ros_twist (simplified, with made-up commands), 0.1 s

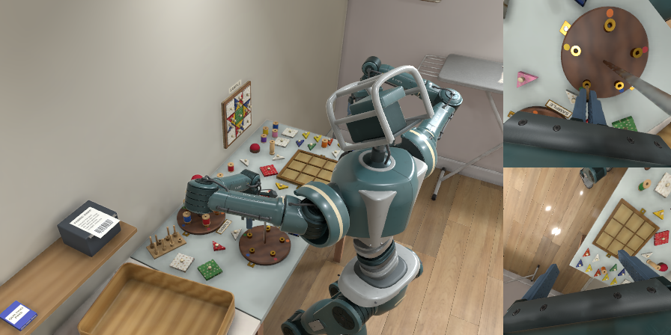R 390 -430 302, 0 1 -100, 42 91 1, 110. L 376 186 82, 0 1 -100, -71 70 1, 6. Base. Camera -520 916 1241, 61 -50 -61, -64 -77 -1

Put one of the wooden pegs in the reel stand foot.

right_twist: {linear: {x: 0.000, y: 0.000, z: 0.000}, angular: {x: 0.00, y: 0.00, z: 0.00}}
right_gripper: {position: 0.110}
left_twist: {linear: {x: 0.000, y: 0.000, z: 0.000}, angular: {x: 0.00, y: 0.00, z: 0.00}}
left_gripper: {position: 0.000}
cmd_vel: {linear: {x: 0.000, y: 0.000}, angular: {z: 0.00}}
